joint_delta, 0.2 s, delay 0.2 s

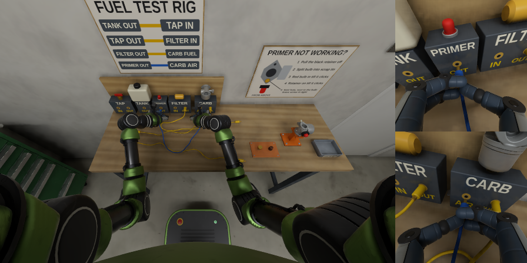R joints -17 9 105 33 -67 67, 662 -11 916, 84 8 -53, 22 -95 21, 0, tips 0 -5 129, 12 1 129, -12 10 132. L joints 11 8 108 48 -84 51, 661 219 915, 83 -6 -56, -20 -96 -19, 0, tips 0 6 129, 12 -1 129, -12 -8 132. Torso joints 565. Base. Head 0 56. Camera 105 1 1558, 56 0 -83, 0 -100 0

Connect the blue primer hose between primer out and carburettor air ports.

R507513469512521480500t500506496i500497498m500492495 L496515474496514498500t500494496i500502499m500507496 B500500500
